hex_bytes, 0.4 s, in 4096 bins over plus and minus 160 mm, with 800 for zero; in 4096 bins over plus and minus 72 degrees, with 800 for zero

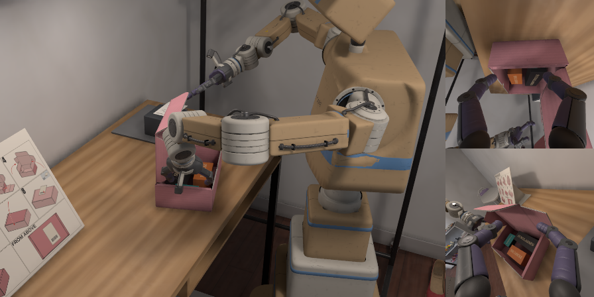R -67 664 1516, -71 28 -65, -42 57 71, 60, tips 0 -39 146, 0 38 146. L -66 791 1218, 7 81 58, -99 0 11, 83, tips 0 50 146, 0 -49 146. Base. Camera 897, 2 49 87, 100 -3 0

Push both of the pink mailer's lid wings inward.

7FB80280B7F67F77F638F80070B8008008EF80182A927524833897AEE38080086580680079F800800800800
